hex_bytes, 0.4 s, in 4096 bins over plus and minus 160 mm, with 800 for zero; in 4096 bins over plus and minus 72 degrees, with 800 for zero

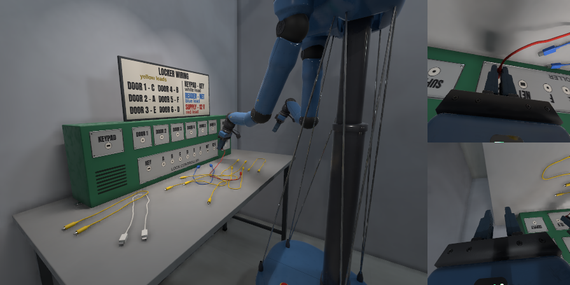R 461 168 1484, -42 88 21, -45 0 -89, 28. L 38 259 1308, -34 91 24, -58 -1 -82, 11. Base. Camera 1157, 0 17 99, 100 2 0

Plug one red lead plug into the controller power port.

800800800800800800B2B7C67FB84C8017FF7F9FF4800800800
